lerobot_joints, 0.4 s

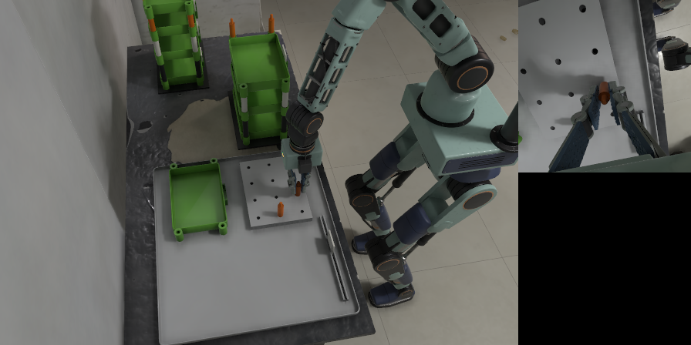R joints 1 38 12 120 -20 24 -63, 434 66 61, 0 -1 -100, -100 -1 0, 16. Torso joints 370. Base. Camera 653 800 1128, -9 -60 -80, -99 16 -1
{"j1.pos": 1.1, "j2.pos": 37.8, "j3.pos": 12.5, "j4.pos": 120.2, "j5.pos": -20.2, "j6.pos": 24.4, "j7.pos": -62.9, "grip.pos": 11, "t1.pos": 370.4, "forward.pos": 0.0, "left.pos": 0.0, "turn_left.pos": 0.0}

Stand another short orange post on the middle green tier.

{"j1.pos": 3.3, "j2.pos": 33.7, "j3.pos": 14.8, "j4.pos": 120.5, "j5.pos": -18.6, "j6.pos": 28.3, "j7.pos": -64.6, "grip.pos": 0, "t1.pos": 370.4, "forward.pos": 0.0, "left.pos": 0.0, "turn_left.pos": 0.0}
